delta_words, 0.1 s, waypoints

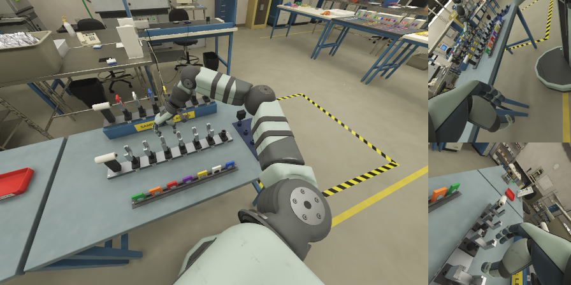R -203 451 428, 1 100 -1, -99 1 -16, 51, tips 13 8 104, 20 72 105, 5 71 105, -8 34 55. L -457 442 -284, -2 99 -12, -20 -12 -97, 30, tips 13 -18 104, 17 -60 105, 3 -60 105, -11 -61 103. Base. Head -41 50. Camera 601, 0 77 64, 100 0 0

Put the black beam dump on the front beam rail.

R right 43 down 1 away 24 cw 9 close 3t500505500i500498500m501501500r500500500 L right 0 tipaway 0 close 1t499500500i500500500m500500500r500500500 B500500500
